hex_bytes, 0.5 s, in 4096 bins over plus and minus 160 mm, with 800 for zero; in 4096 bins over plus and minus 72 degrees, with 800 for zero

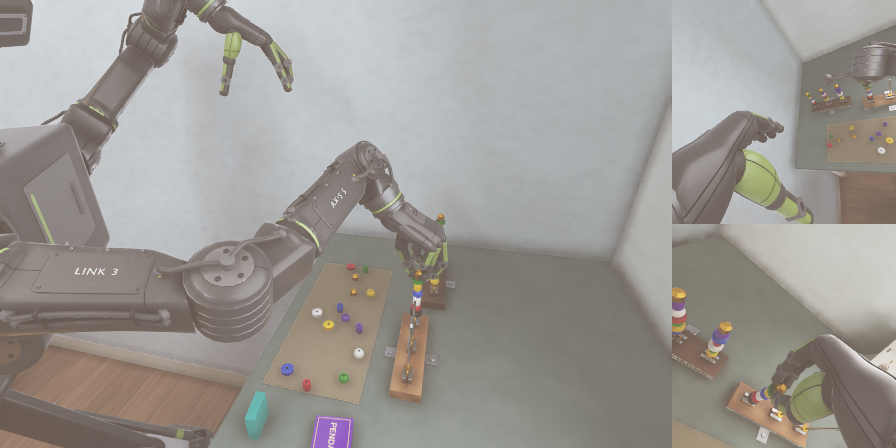R 134 402 572, 0 100 0, 96 0 -27, 8, tips 14 34 124, 24 56 125, 6 58 126, -10 43 56, -22 41 51. L -153 105 759, 0 100 0, -97 0 -24, 96, tips 15 12 123, 21 -106 124, 4 -106 125, -13 -107 122, -28 -104 102. Base. Camera 544, -2 47 88, 100 4 0

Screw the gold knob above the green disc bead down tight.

7FD7F78038028024FCBFF7EE7848108088948077FE8827FF8027E68467FD7F88357FD7FB802800800800000800800800800800800800800800800800800800800800800800800
